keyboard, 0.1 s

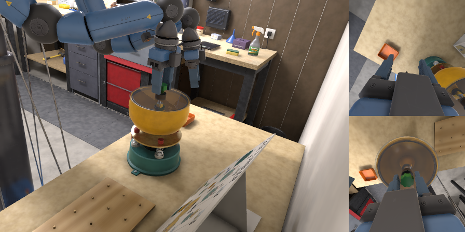R -1 302 747, 1 100 0, -56 0 -83, 42. L 122 339 943, 26 97 -4, -14 -1 -99, 70. Camera 572, 6 47 88, 99 -12 0

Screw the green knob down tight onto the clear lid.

R> q12
